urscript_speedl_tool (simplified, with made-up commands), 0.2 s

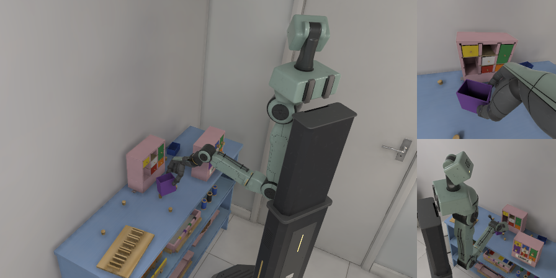R -90 1258 1437, -38 88 -28, -51 6 86, 29, tips 19 23 148, 20 88 150, 8 54 76, -13 52 67. Base. Camera 1375, 4 57 82, 100 -8 0

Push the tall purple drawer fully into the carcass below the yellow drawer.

speedl(in_tool([0.033, 0.022, -0.003, -0.33, 0.03, 0.62]), a=5)
rq_move(225)
set_thumb([0.000, 0.000, 0.000])
set_index([0.000, 0.000, 0.000])
set_middle([0.000, 0.000, 0.000])
set_ring([0.000, 0.000, 0.000])
set_base([0.000, 0.000, 0.00])
